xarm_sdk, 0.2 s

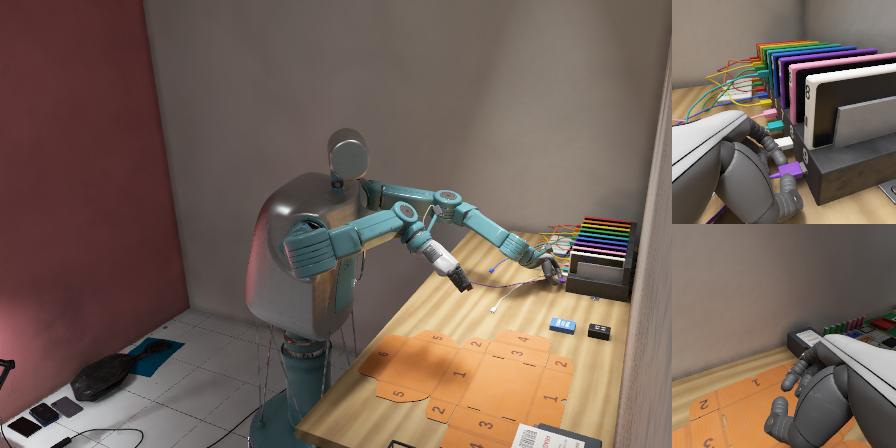R 548 -273 218, 54 31 -79, 49 -87 0, 3, tips 18 34 106, 18 60 108, 6 44 74. L 785 236 15, 61 -6 -79, -13 -99 -3, 4, tips 17 -33 107, 19 -59 109, 7 -45 63. Base. Camera 666 -1457 804, -33 88 -34, 94 33 -5
right.set_servo_cartesian([548.0, -273.0, 218.3, -179.8, -38.1, 29.4])
right.set_gripper_position(26)
right.move_thumb(17.8, 33.9, 106.1)
right.move_index(18.1, 59.9, 107.8)
right.move_middle(6.3, 43.8, 73.7)
left.set_servo_cartesian([785.2, 235.9, 14.9, -178.0, -37.9, -8.7])
left.set_gripper_position(36)
left.move_thumb(17.1, -33.2, 106.7)
left.move_index(18.6, -59.4, 108.5)
left.move_middle(6.8, -45.1, 63.3)
base.move(0.0, 0.0, 0.0)

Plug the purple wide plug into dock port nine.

right.set_servo_cartesian([548.7, -273.0, 217.8, -179.8, -38.0, 29.4])
right.set_gripper_position(29)
right.move_index(18.5, 60.4, 107.6)
right.move_middle(6.4, 44.1, 73.4)
left.set_servo_cartesian([779.8, 238.2, 13.9, -178.2, -37.8, -8.8])
left.set_gripper_position(0)
left.move_thumb(21.4, -59.7, 88.4)
left.move_index(23.8, -34.4, 88.8)
left.move_middle(6.8, -44.6, 63.6)
base.move(7.6, -1.8, 0.0)
